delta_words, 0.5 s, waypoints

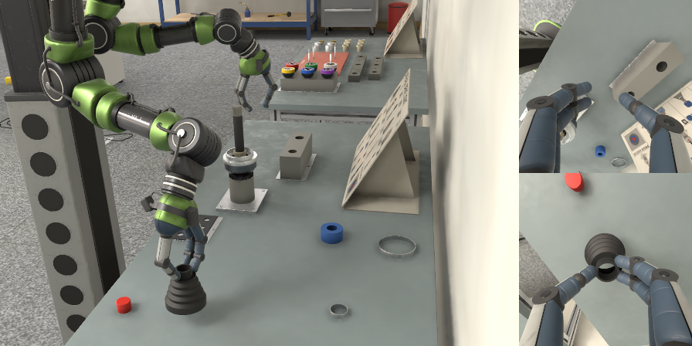R -170 593 901, 0 100 -1, 54 1 84, 23, tips 0 -20 145, 12 20 146, -12 20 146. L -31 495 1571, 0 100 0, 93 0 36, 36, tips 0 27 145, 12 -26 147, -12 -26 147. Base. Camera 706, -2 41 91, 100 5 0

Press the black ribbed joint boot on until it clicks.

R right 102 up 59 away 74 ccw 25 close 15t500507498i500493498m500494499 L right 0 close 1t500500500i500501500m500500500 B500500500
